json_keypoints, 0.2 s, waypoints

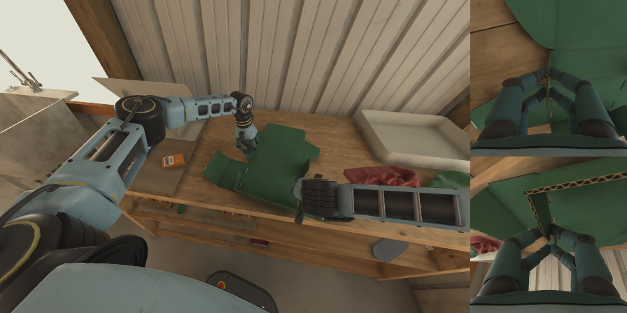R 465 -92 931, 60 -9 -79, 15 99 0, 0, tips 18 -7 130, 19 5 129, -19 8 129, -19 -2 129. L 596 154 907, 3 -19 -98, 0 -98 19, 0, tips 19 6 130, 19 -6 131, -19 -6 131, -19 6 130. Base. Head 22 48. Camera 127 29 1397, 62 25 -74, 38 -93 0
{"right": {"points": [392.4, -80.9, 1025.8, 463.4, -101.9, 930.8, 466.5, -82.2, 930.9], "thumb": [18.3, -6.9, 129.7], "index": [18.6, 5.4, 129.4], "middle": [-18.6, 7.8, 129.3], "ring": [-18.6, -1.6, 128.5]}, "left": {"points": [592.7, 177.4, 1024.3, 595.9, 144.3, 908.6, 595.9, 163.9, 904.7], "thumb": [18.6, 5.9, 130.2], "index": [18.6, -6.4, 130.5], "middle": [-18.6, -6.3, 130.9], "ring": [-18.6, 5.9, 130.0]}, "base": [0.0, 0.0, 0.000], "head": [0.385, 0.837]}

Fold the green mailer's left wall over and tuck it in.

{"right": {"points": [391.5, -80.4, 1021.4, 462.6, -101.8, 926.6, 465.8, -81.9, 926.6], "thumb": [19.6, 17.0, 115.6], "index": [16.6, -26.9, 104.6], "middle": [-18.6, -24.9, 105.4], "ring": [-18.6, 27.3, 105.6]}, "left": {"points": [537.5, 211.9, 1016.0, 573.7, 156.0, 915.7, 576.6, 174.5, 908.5], "thumb": [18.6, -18.6, 113.9], "index": [18.6, 28.5, 103.3], "middle": [-18.6, 30.1, 102.4], "ring": [-18.6, -27.7, 104.3]}, "head": [0.383, 0.837]}
